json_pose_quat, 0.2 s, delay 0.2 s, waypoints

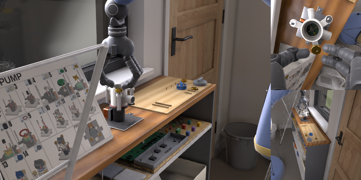R 611 247 1009, 0 0 -100, -93 -36 1, 28, tips 0 -26 159, 15 24 160, -15 24 160. Camera -175 1274 1427, 54 -78 -32, -82 -57 0
{"arm": {"position": [0.611, 0.247, 1.009], "rotation": [0.003, 0.824, -0.566, -0.001], "gripper": 0.028, "thumb": [0.000, -0.026, 0.159], "index": [0.015, 0.024, 0.160], "middle": [-0.015, 0.024, 0.160]}}

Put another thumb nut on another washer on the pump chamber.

{"arm": {"position": [0.611, 0.247, 1.012], "rotation": [0.003, 0.825, -0.565, 0.002], "middle": [-0.015, 0.025, 0.160]}}
